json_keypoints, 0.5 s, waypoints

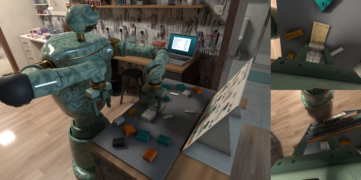R 347 -121 76, -1 0 -100, 11 99 0, 66. L 523 58 37, -1 0 -100, 100 1 -1, 47. Base. Camera 856 -522 544, -52 68 -51, 81 59 -5
{"right": {"points": [347.8, -121.1, 196.3, 342.1, -163.9, 76.4, 351.5, -78.8, 76.1]}, "left": {"points": [523.7, 58.0, 157.4, 556.0, 58.8, 37.0, 489.1, 57.9, 37.7]}, "base": [0.0, 0.0, 0.000]}

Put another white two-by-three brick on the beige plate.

{"right": {"points": [347.5, -120.9, 196.8, 341.9, -163.8, 77.0, 351.2, -78.6, 76.7]}, "left": {"points": [524.7, 55.0, 153.1, 552.0, 55.9, 32.9, 495.5, 55.0, 33.4]}, "base": [0.2, -0.2, 0.000]}
